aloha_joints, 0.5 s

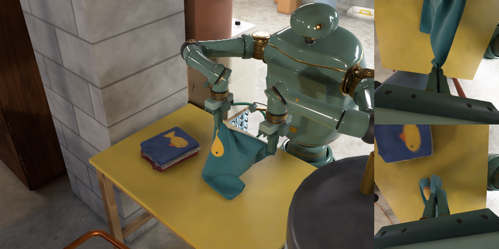R joints 108 31 -86 106 -124 117 123, 490 -110 216, 0 0 -100, -100 -4 0, 7. L joints 109 37 -82 107 140 -123 23, 489 148 244, 0 0 -100, -100 1 0, 4. Torso joints 218. Base. Camera 1382 776 1098, -52 -63 -58, -75 66 -3
[1.905, 0.650, -1.439, 1.876, 2.441, -2.139, 0.403, 0.03, 1.881, 0.547, -1.500, 1.848, -2.170, 2.039, 2.151, 0.06, 0.218, 0.000, 0.000, 0.000]

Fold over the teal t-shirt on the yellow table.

[1.859, 0.704, -1.458, 2.057, 2.375, -2.068, 0.480, 0.00, 1.808, 0.584, -1.493, 2.014, -2.209, 2.015, 2.289, 0.04, 0.218, 0.000, 0.000, 0.000]
